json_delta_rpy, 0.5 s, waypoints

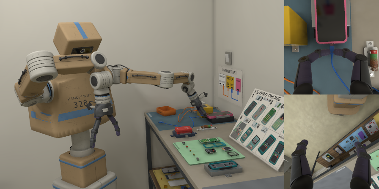R 369 -178 187, 0 0 -100, 0 100 0, 126, tips 0 -74 146, 0 74 147. L 389 716 39, 32 33 -89, 72 -69 0, 7, tips 0 13 129, 0 -11 130. Base. Camera 1127 -938 581, -59 78 -21, 81 59 -5

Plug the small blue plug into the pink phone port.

{"right": {"position": {"x": 0.3, "y": 0.4, "z": -0.1}, "rotation": {"roll": 0.0, "pitch": -0.1, "yaw": 0.0}, "index": {"index_x": 0.0, "index_y": -0.1, "index_z": 0.0}}, "left": {"position": {"x": 3.2, "y": 4.7, "z": 0.0}, "grip": 0.00, "thumb": {"thumb_x": 0.0, "thumb_y": -17.1, "thumb_z": -12.2}, "index": {"index_x": 0.0, "index_y": 25.9, "index_z": -20.2}}, "base": {"forward": -0.1, "left": 0.1, "turn_left": 0.0}}
